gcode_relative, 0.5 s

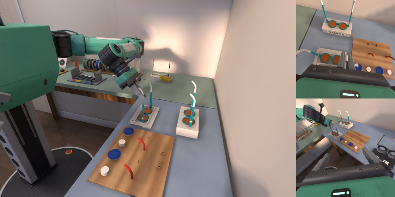R 434 -204 266, 44 73 -53, 84 -55 -5, 110. L 575 195 149, 64 10 -76, 15 -99 0, 6. Base. Camera 839 -321 456, -37 80 -48, 90 43 2

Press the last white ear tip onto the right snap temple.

T2 G91 G1 X0.2 Y-1.9 Z-6.6 A0.0 B0.0 C0.0 S0.4
